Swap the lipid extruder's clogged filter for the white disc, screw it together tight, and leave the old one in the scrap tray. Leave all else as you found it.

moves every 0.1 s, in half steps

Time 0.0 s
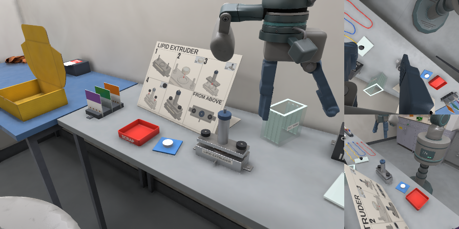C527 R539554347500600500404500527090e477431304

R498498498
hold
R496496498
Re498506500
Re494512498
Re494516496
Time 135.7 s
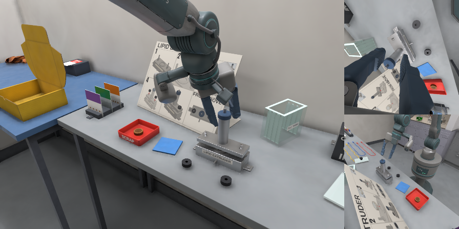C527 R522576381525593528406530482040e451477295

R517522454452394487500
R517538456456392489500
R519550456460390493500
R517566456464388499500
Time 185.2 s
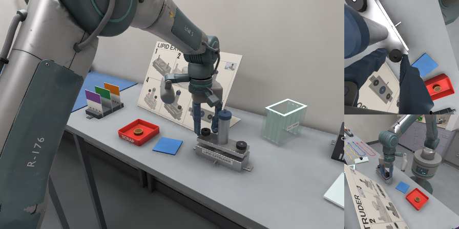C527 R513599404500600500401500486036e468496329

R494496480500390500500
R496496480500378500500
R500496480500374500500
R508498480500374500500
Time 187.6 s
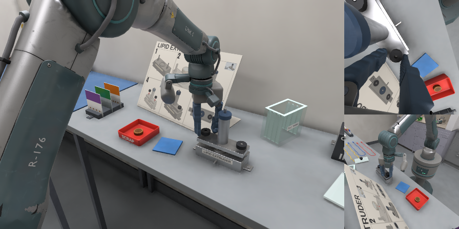C527 R513599405500600499400500493036e468497330

R492496480502390500500
R498496476500378500500
R504496478500374500500
R508498480500374500500
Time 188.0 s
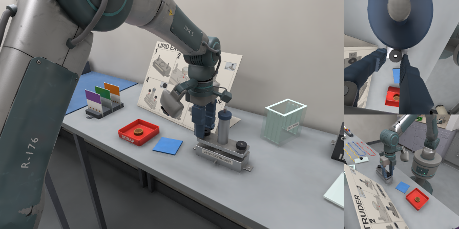C527 R513599400500600500444500417036e468494327

R510498484498374500500
R512498488498374498500
R514496492500378498500
R514498496500398500500
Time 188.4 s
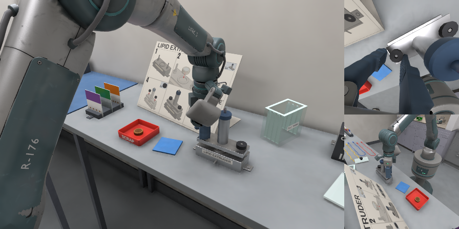C527 R516599398500600500526500403036e469494326

R510496498500428500486
R500498502500482500500
R492498502500536498500
R486498504500584498500
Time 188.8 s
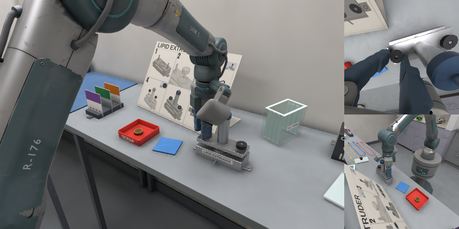C527 R517599398500600499529499404028e469495326

R482498506502612500500
R482498510502624500500
R484498514502626500490
R488498516502626500500
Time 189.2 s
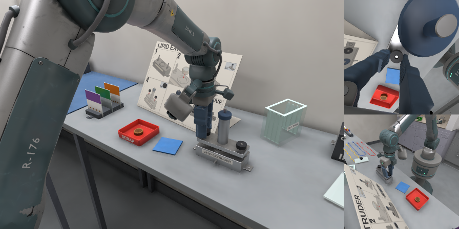C527 R514599400501600499448499415028e468495327

R492498518502626500500
R496498518502626500500
R498498518504622500500
R502498514504602500500
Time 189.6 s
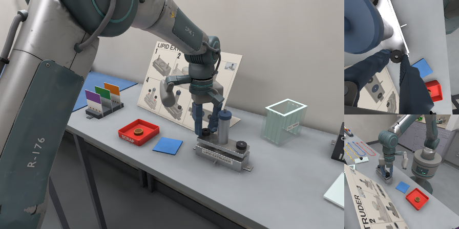C527 R514599404500600499401500484028e468496329

R502498510502578500500
R500498506502544498500
hold
hold
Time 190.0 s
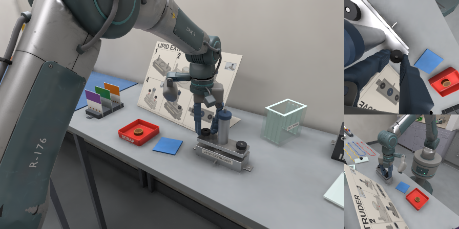C527 R514599405500600500401500511028e469497330

hold
R494498498500474500510
R492498494500444500508
R490498488500410500500
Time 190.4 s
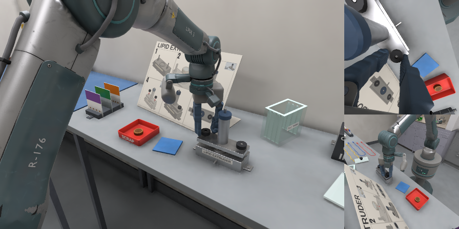C527 R513599404500600500401500487038e469497330

R490496480500388498500
R496496476500376500500
R502496476500374500500
R508498480500374500500
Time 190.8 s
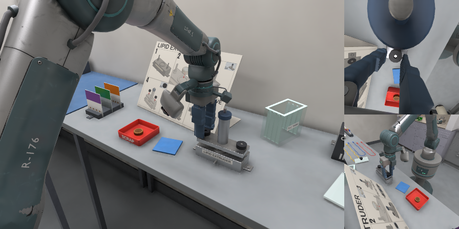C527 R513599400500600500444500417036e468495327

R510498484500374500500
R514496488500374500500
R516496492500378500500
R512498496500398498500
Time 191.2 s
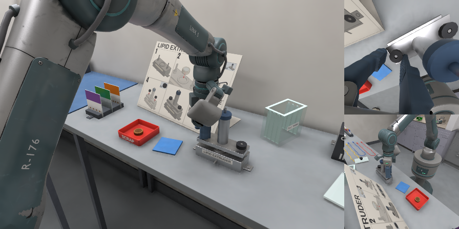C527 R517599398499600500526500403036e469494326

R508498500500428498486
R500498502500482498500
R492498502500536500500
R484498504500584500500
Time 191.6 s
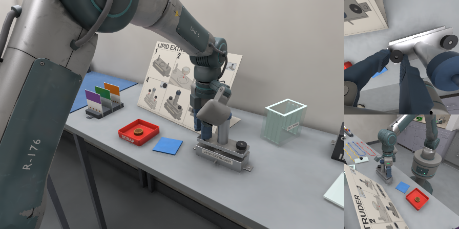C527 R517599399500600500529500404028e469495326

R482498506500612500500
R482498510500624500500
R484498514502626500490
R488498516502626500500
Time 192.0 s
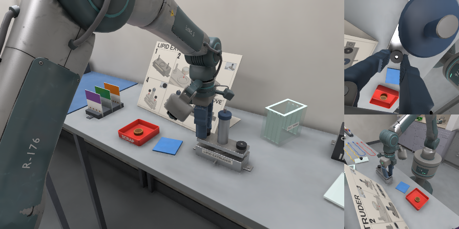C527 R514599400501600499448500415028e468495327

R492498518502626502500
R496498518502626500500
R498498518502624500500
R500498514502604500500
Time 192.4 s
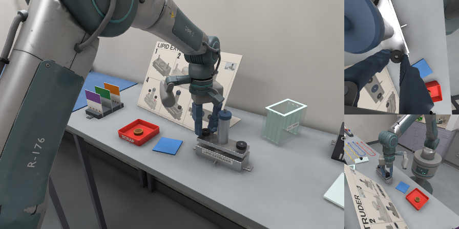C527 R514599404500600498401500483028e468497329

R500498510504574500510
R498498504504520500508
R492498496502466500500
R490496486500418498500
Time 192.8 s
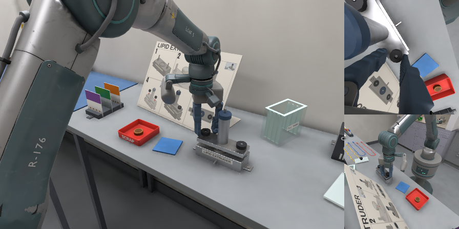C527 R513599404500600499401500486036e469497329

R492496480500390498500
R498496478500376500500
R502498478500374500500
R508498480500374500500
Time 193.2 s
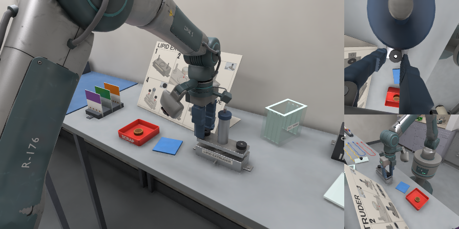C527 R513599400500600500444500417036e468495327

R510498484500374500500
R514496488498374500500
R514496492498378500500
R512498496500398500500
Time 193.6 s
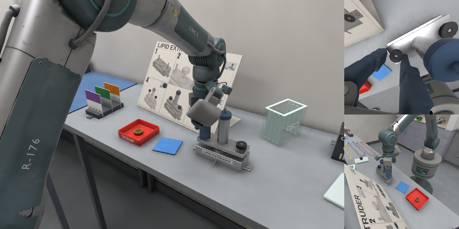C527 R516599398500600500526500403036e469494326

R508498500500428500486
R500498500500482498500
R492496502500536498500
R486496504500584498500
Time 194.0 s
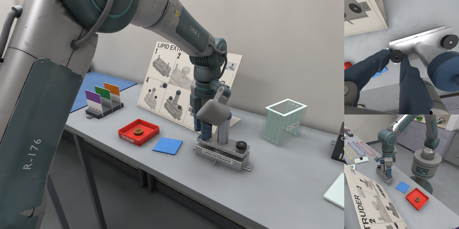C527 R516599399500600499529500404027e469495326

R484496506500610500500
R484498510502624500491
R486498512502626500500
R490496514502626500500
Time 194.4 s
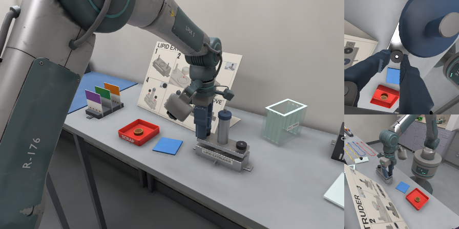C527 R514599401500600499447499415027e468495327

R492496516502626500500
R496496516502626500500
R498496516502622500500
R500496512502602500500
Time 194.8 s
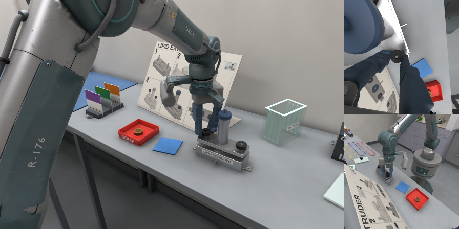C527 R514599404500600499401500483027e468496329

R500496508502574498510
R496496502502518498509
R492496494502464500500
R492498486500416500500
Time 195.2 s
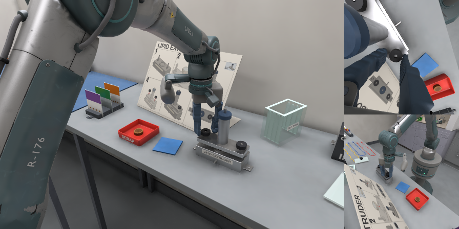C527 R513599404500600500401500486036e468497329

R494498480500390500500
R496498478500376500500
R502496478500374500500
R506498480500374500500
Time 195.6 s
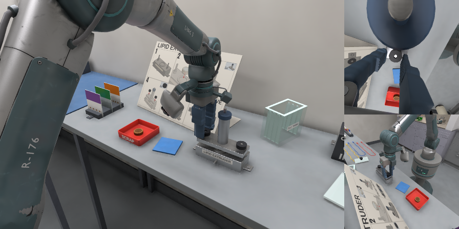C527 R513599400500600500444500417036e468495327

R510498484500374498500
R514498488500374498500
R516496492498378498500
R514498496498398500500
